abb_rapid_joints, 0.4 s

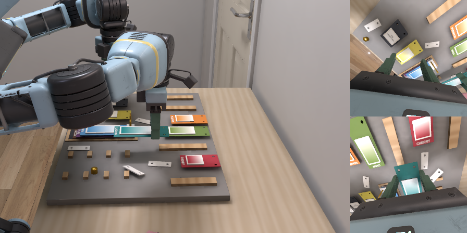R joints 139 16 -97 83 -76 89 -112, 553 -44 889, -1 0 -100, -4 -100 0, 55. L joints 133 44 -79 116 103 -102 111, 455 185 931, 1 -1 -100, 62 -79 1, 65. Torso joints 286. Base. Camera 473 -1041 1410, 12 89 -44, 99 -12 3
T_ROB_R: MoveAbsJ [138.6,15.6,-96.9,82.8,-76.0,88.9,-111.5], vmax, fine, tool0;
T_ROB_R: g_MoveTo 55.0;
T_ROB_L: MoveAbsJ [133.5,44.4,-79.3,115.6,102.6,-101.7,111.2], vmax, fine, tool0;
T_ROB_L: g_MoveTo 65.0;
Set_torso [286.4];
Set_base [0.0,0.0,0.0];

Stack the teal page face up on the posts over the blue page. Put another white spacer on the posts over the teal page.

T_ROB_R: MoveAbsJ [139.8,7.0,-94.8,86.7,-74.2,88.2,-99.0], vmax, fine, tool0;
T_ROB_R: g_MoveTo 45.2;
T_ROB_L: MoveAbsJ [132.4,61.6,-79.6,123.4,102.6,-101.8,129.5], vmax, fine, tool0;
